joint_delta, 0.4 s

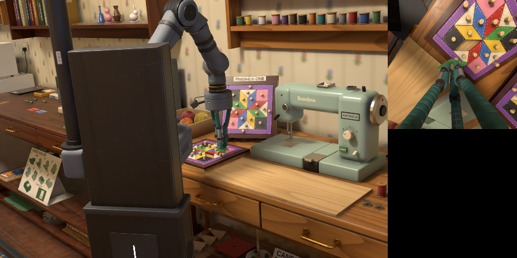R joints -33 67 38 114 -9 32 -8, 479 -108 833, 0 0 -100, 56 83 0, 10. Torso joints 737. Base. Camera -1140 -462 1376, 93 26 -28, 25 -97 -8

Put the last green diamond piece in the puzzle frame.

R464449518475511504481491 B500500500
